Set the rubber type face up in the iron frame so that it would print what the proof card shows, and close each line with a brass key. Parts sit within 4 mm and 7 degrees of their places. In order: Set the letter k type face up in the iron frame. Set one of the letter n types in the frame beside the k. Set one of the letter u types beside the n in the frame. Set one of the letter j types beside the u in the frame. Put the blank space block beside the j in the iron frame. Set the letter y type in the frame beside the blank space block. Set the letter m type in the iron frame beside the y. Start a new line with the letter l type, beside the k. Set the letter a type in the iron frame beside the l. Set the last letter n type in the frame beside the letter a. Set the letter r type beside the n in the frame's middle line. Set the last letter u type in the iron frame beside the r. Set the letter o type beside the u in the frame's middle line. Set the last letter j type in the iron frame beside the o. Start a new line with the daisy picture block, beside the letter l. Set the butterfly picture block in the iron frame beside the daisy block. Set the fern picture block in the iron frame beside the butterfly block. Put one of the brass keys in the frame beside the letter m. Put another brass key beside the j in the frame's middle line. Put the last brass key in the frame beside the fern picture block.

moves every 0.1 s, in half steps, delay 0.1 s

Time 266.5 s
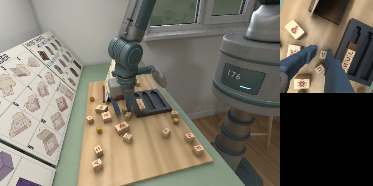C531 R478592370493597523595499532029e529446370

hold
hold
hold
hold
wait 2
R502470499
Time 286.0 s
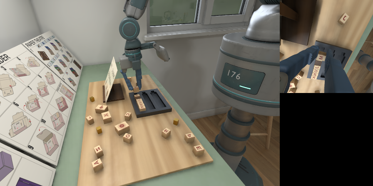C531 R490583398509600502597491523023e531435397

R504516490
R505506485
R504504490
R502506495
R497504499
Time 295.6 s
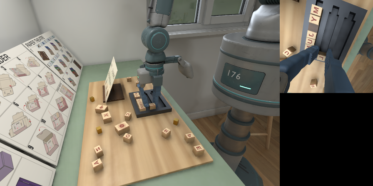C531 R506588373501600500597499523023e535433379

hold
R506498498499498498510
R508496499499498498505
hold
hold
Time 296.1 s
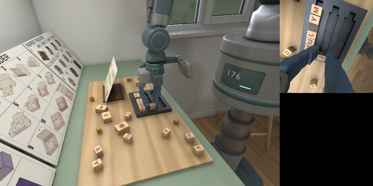C531 R506588373501600500597499523027e535432379

hold
hold
R503498501
hold
hold
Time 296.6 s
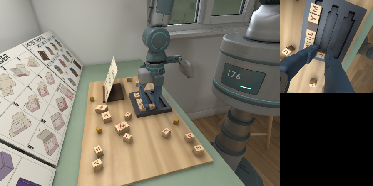C531 R507588373501600500597499523028e535433379

R500474494
R493452483501498502506
R475454454501492502500
R454472422500486500500
R437486400499484498500
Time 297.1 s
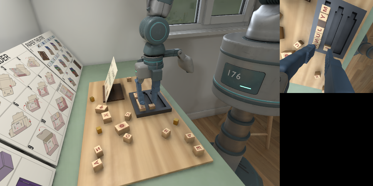C531 R501580363501600500596499529034e539429374

R432492396498486501500
R433496397498486501500
R433498397498486501500
R432500396498486501500
R433500397499486503500
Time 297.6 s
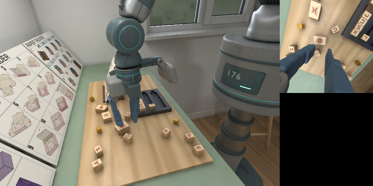C531 R482580335502600500591498541034e536441360

R435502401499486503500
R440504408497486503500
R454508428496488501500
R467508451498490501500
R481504475
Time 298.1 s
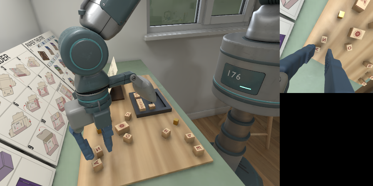C531 R467582313502600500585498552034e533459350

R494500491
R500498500
hold
hold
R503498501
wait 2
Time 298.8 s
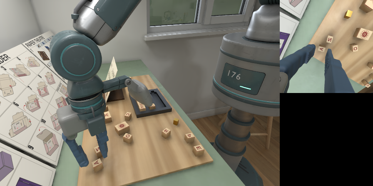C531 R466583312501600500585499552034e532460350

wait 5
R501512502
R499526503
R498536501500502500500
R497534499
R497522499
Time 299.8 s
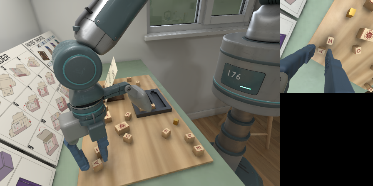C531 R466589312502600500586499552034e531466349

R497508499
R497500499
hold
hold
R503496501498500501480
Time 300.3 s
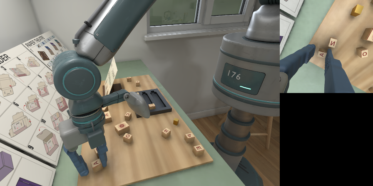C531 R465592311501600500586499552034e530469349

hold
hold
R503498501
R505508502502500499500
R503508503502500499497
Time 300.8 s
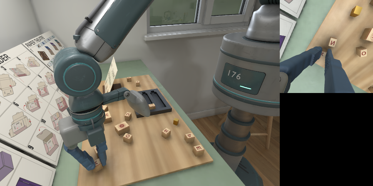C531 R465590311500600499586500552014e531467349

hold
R505508502
hold
hold
R503498501500500500500
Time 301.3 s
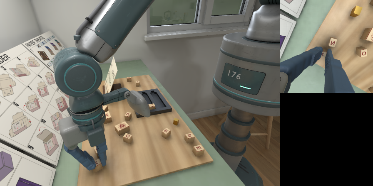C531 R464590311500600499586500552013e531467349

hold
hold
hold
R503496501
hold
